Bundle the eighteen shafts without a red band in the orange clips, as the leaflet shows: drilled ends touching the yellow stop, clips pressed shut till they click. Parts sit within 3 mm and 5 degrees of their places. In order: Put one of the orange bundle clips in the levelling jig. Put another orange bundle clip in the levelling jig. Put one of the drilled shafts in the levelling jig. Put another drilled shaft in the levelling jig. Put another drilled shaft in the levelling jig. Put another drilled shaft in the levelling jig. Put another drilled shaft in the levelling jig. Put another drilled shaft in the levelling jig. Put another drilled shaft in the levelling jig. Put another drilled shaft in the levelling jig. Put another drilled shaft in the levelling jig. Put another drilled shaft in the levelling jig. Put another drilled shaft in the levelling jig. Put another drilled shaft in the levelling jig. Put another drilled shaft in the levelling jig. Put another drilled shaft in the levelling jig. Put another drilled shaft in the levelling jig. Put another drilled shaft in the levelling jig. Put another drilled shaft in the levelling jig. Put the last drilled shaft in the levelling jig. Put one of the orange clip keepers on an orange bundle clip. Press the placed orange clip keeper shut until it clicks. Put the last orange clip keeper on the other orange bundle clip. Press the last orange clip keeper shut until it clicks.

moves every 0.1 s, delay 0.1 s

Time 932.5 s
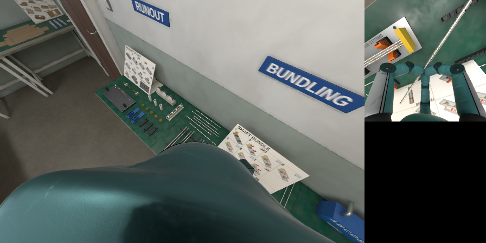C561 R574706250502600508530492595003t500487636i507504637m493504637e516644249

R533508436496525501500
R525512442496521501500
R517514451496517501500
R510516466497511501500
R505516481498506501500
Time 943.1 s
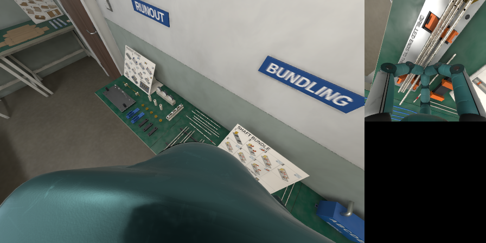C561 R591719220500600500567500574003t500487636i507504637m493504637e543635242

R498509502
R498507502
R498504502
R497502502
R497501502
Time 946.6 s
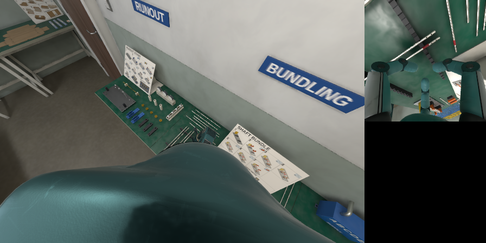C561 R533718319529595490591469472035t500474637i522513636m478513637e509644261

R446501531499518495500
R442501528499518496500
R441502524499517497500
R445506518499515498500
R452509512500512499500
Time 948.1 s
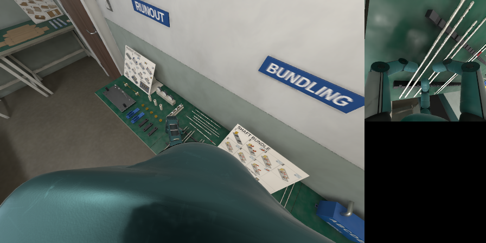C561 R491726337530591472567459439033t500475637i522513636m478512637e497637284

R499508500501501501500i496498500
R499507500t500504500i496498500m505497500
R500505500i496498500m505497500
Rt500503500i496498500m505497500
Rt500504500i496498500m505497500
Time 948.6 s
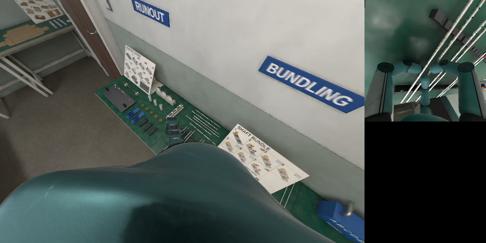C561 R490729337529592473567460438018t500482637i516509636m486508637e497636285

Rt500504500i496498500m505497500
Rt500505500i496498500m505497500
Rt500505499i496497500m505497499
Rt500502500i496497500m505497500
Rt500499499i496497500m505497499
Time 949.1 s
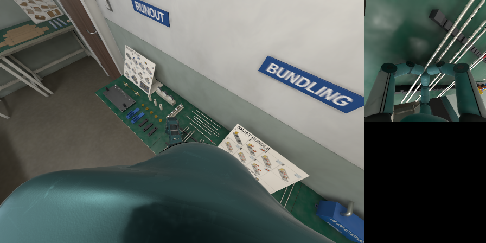C561 R490729337529592473567460438006t500487637i510506637m492505638e497636285

Ri495497500
R500501500
Rt500502499i498499498m503498497
R500499501t500504498i496498496m506497495
R500497501
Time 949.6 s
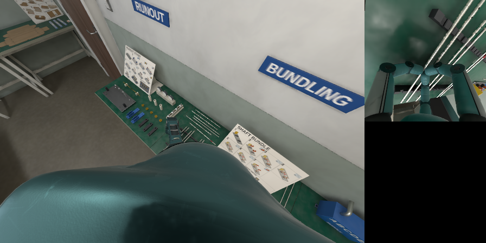C561 R490728337529592473567460438003t500486636i507504637m494504637e497636285

R500493500t500504498
R501488499
R504482498500501500500t500505498i495497496m506496495
R509476495500503500500t500505497m507496494
R519471490501507501500t500506497i494497495m508496494
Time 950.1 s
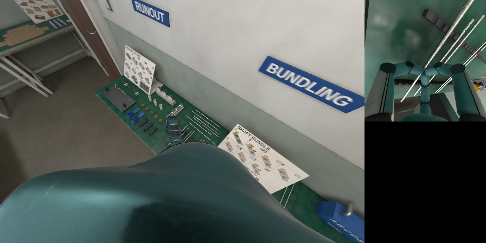C561 R492721336529592473566460436003t500487636i507504637m494504637e499639279

R528469485502510502500
R536471477502513502500t500507496i493496494m509495493
R541475472502515502500i492495493m510494492
R542482468503516502500
R540489466503516502500t500508495i491495492m511494491
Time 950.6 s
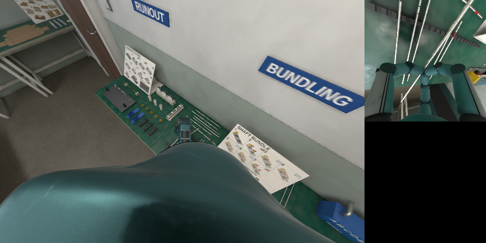C561 R510706323517595473550468420002t500487636i507504636m494503637e505644259

R538494465503516502500
R537497465504516501500
R537499466504516501500
R537500467503516501500
R538500469503516500500
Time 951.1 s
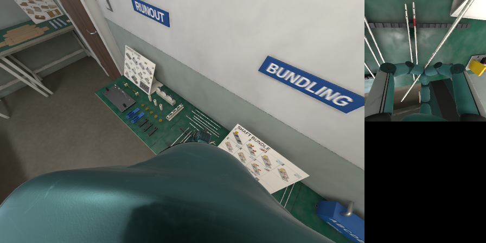C561 R530705305505597476525476406002t500487636i507504636m494503637e502645243

R539500471504517500500
R541501472504517500500
R543502471503516499500
R546502469503516499500
R547501466503516499500
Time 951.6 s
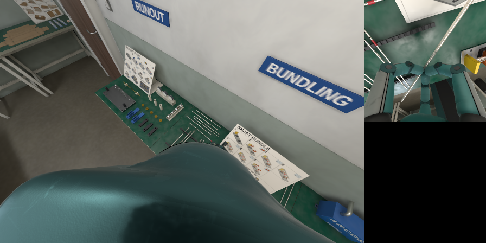C561 R552705289498599483495483402002t500487636i507504636m494503637e498645243

R547501460503517499500
R545502456503517498500
R542502450503516498500
R539501445503516498500
R535501439503517498500
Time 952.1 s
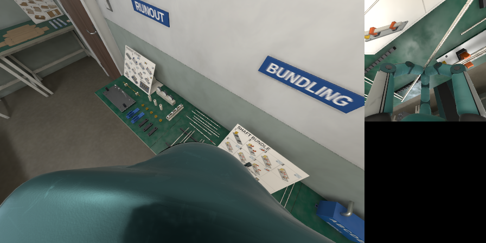C561 R575705264496600492465491407002t500487636i507504636m494503637e505645248

R531501435503517498500
R526504430503516498500
R520507428502515497500
R513511433502514497500
R507515442501512498500
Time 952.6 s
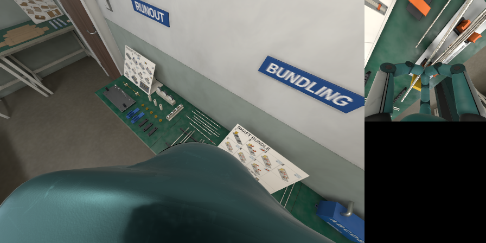C561 R587708228499600499439499421002t500487636i507504636m494503637e517644242

R503517460500508499500
R501517477500505499500
R501514490
R500510497
R500505500499500500500
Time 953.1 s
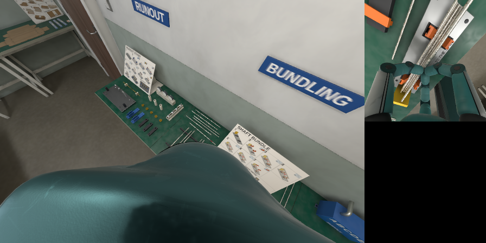C561 R587716216500600501433500426002t500487636i507504636m494503637e521643237

R500501500
hold
hold
R500503500
R499507500
R498509500
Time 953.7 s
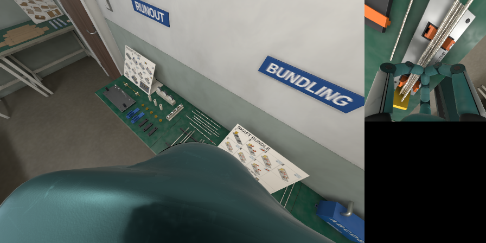C561 R587718216500600500433500426002t500487636i507504636m494503637e522642237

R498509501
R498508501
R498506502
R498504502
R498503502
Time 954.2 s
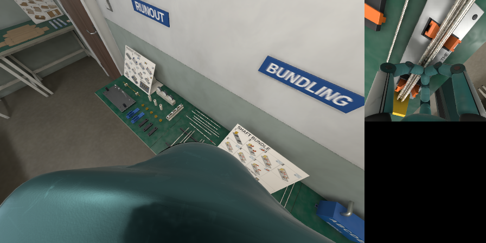C561 R586722217500600500433500426002t500487636i507504636m494503637e522642237

R497501502
R497500503
hold
R498500502500500500500
hold
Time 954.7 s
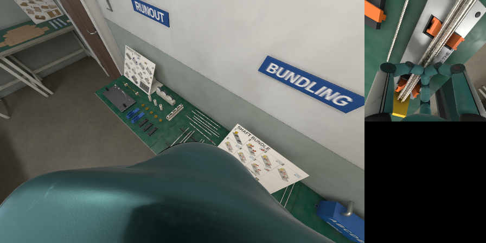C561 R586722218500600500433500426002t500487636i507504636m494503637e520643238

hold
R499500501i491495492
R499499501t500504497i496498495m504497494
R499496501t500495500i507504499m493504498
R499493502t500489500i514508500m485509499
R498488507500498501500t500487501i514508501m483510500
R498484515499495501500t500492500m488507501
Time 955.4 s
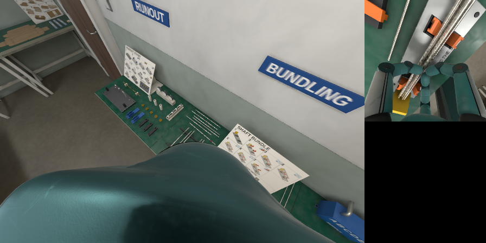C561 R585720218500600500433500426019t500480636i515508635m486508636e519643239

R495483532498491501500t500497500m495503501
R490486549497486502500
R483491561495481503500
R477495567495477503500
R471498565495476503500
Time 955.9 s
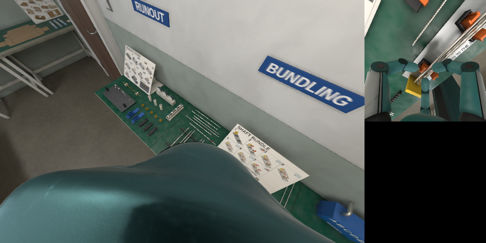C561 R580713242497600493454492412034t500474636i521512636m478513637e509645247

R467500561495476502500
R464501556495476502500
R463501551495476501500
R463501546495477501500
R462501543495476500500
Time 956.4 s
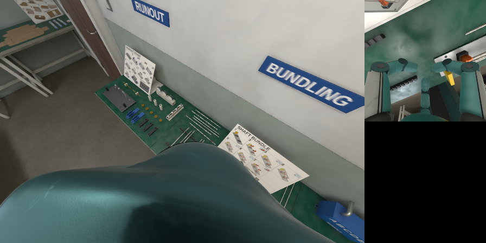C561 R562713272500598480497480402034t500474636i521512636m478513637e498645245

R462500541495476500500
R462500539495476500500
R462501537495476499500
R461502535495476498500
R459504533495477498500
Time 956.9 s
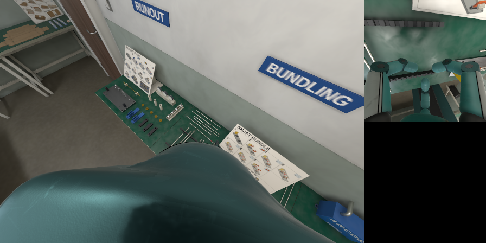C561 R541713293513595471539468413034t500474636i521512636m478513637e501645242

R457508532496477498500
R460514527497479498500
R465518520497483498500
R476519513498489499500
R486518508500494500500
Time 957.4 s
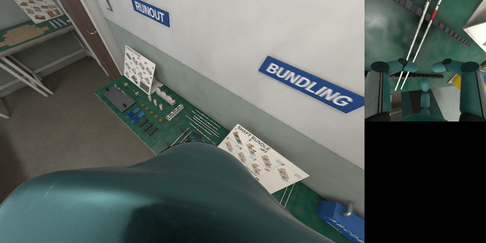C561 R521719306530591471565459436034t500474636i521512636m478513637e505645249

R494515503500497501500
R499511501
hold
hold
R500500500
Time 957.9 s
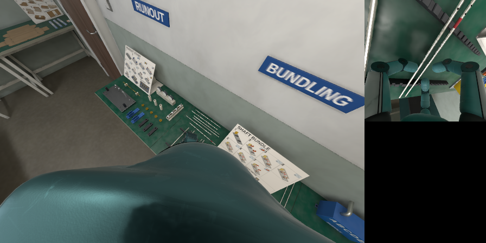C561 R519725308530591472568459439034t500474636i521512636m478513637e505645251

hold
R499501500t500504500i498499500m503498500
R499505500501501500500t500506500i496498500m505497500
R499508500
R499508500t500504500i496498500m505497500
R499507500t500503500i496498500m505497500
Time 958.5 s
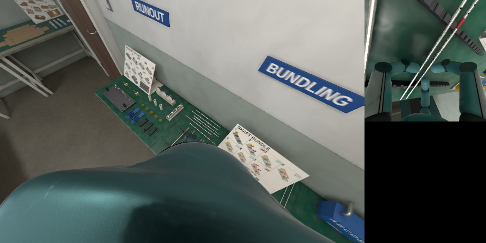C561 R519727308530591473567459438025t500480636i518511636m482510637e505645251

R500504501t500503500i496498500m505497500
R500502500t500503500i496498500m505497500
R500501500t500504500i496498500m505497499
Rt500504500i496498500m505497500
Rt500504500i496498500m505497500
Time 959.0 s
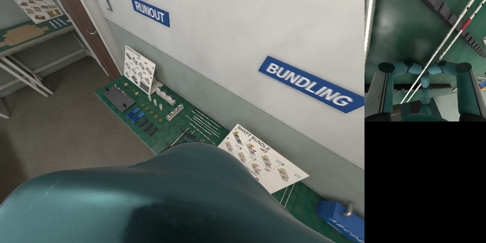C561 R519729308530591473567459438012t500485637i513507636m489506637e505645252

Rt500504500i496498500m504497500
Rt500499500i496498500m505497499
Ri496498500
Rt500499499i496498500
Ri496497500m503498499
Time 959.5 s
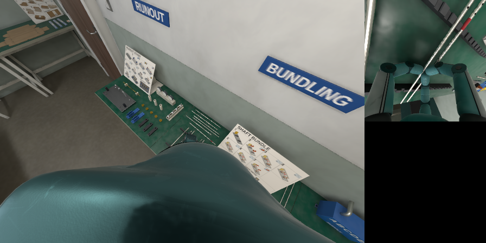C561 R519729308530591473567459438005t500485637i508505637m493504637e505645252

Rt500504498i497498497m505497496
R500499501t500506496i494497494m508496493
R500496501t500504498i497498496m505497495
R500492500t500504498i496498497m505497496
R500489499
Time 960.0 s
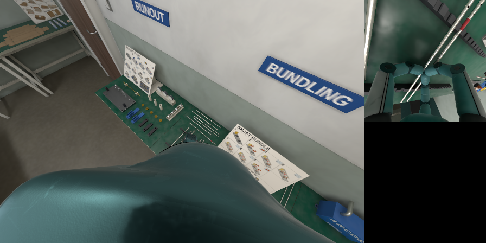C561 R519728308530591473567460438003t500487636i507504636m494503637e505645251

R504483498500499500500
R509476496500496500500
R518472492500491501500
R526471486500487501500
R534473480500483500500
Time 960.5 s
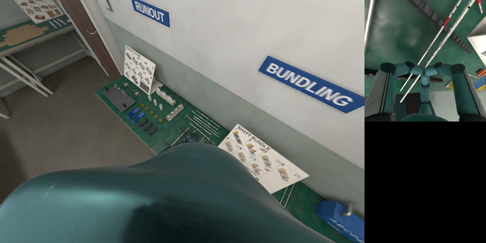C561 R524716305531592476573461444003t500487636i507504636m494503637e504645245

R538476476499479500500
R540484473499477499500
R539491471499477499500
R538497469499477499500
R538500468499477499500
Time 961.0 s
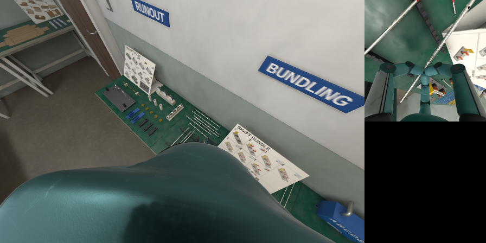C561 R545707292538592491589461477003t500487636i507504636m494503637e498644240

R537501465499477499500
R537501463499477499500
R537501461499478499500
R537501459498478499500
R537502455498478499500
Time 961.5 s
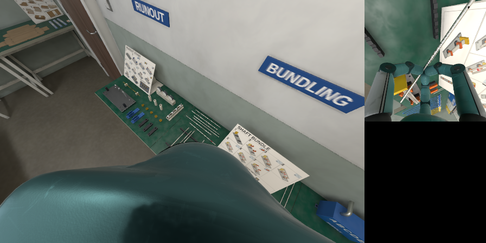C561 R564707272538592508591461515003t500487636i507504636m494503637e498645245

R537501452498478500500
R536500448497479503500
R535500444495480506500
R532502441491481511500
R528504440488481514500
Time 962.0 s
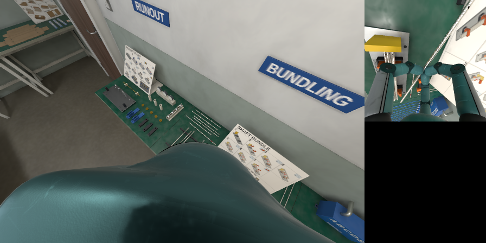C561 R582707245527595519580467551003t500487636i507504636m494503637e518644246

R522508444486483515500
R515512451486487513500
R509515466488491509500
R505515481492494505500
R502513492
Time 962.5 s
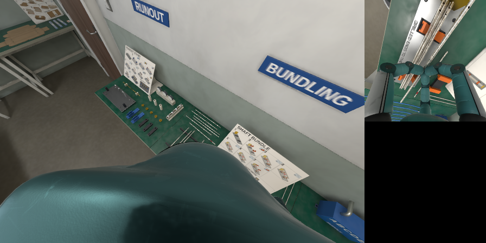C561 R590714221501600503568497573003t500487636i507504637m494503637e539637242

R501509498498499501500
R500505500
hold
hold
hold
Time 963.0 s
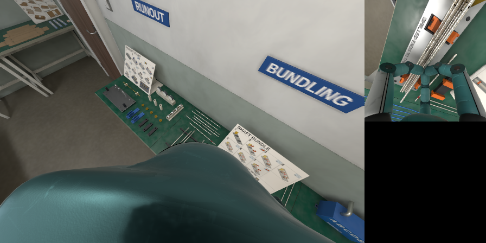C561 R590717219500600500567500574003t500487636i507504637m494503637e541637242

R500503500
R499507500
R498509500500501500500
R498509501
R498508502
